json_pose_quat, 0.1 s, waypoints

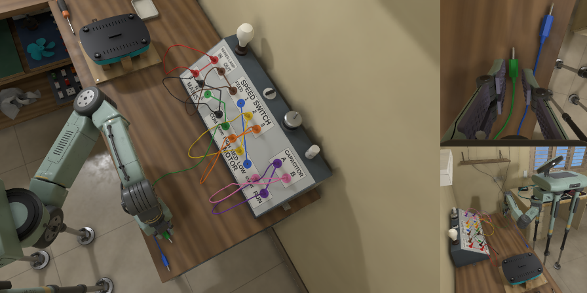R 518 -155 56, 5 -23 -97, -97 -22 0, 21. Base. Camera 531 -303 1008, 26 31 -91, 88 -46 10
{"arm": {"position": [0.518, -0.155, 0.056], "rotation": [0.075, 0.776, -0.618, 0.094], "gripper": 0.021}, "base": [0.000, 0.000, 0.000]}

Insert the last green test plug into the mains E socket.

{"arm": {"position": [0.518, -0.156, 0.045], "rotation": [0.076, 0.770, -0.626, 0.094]}}
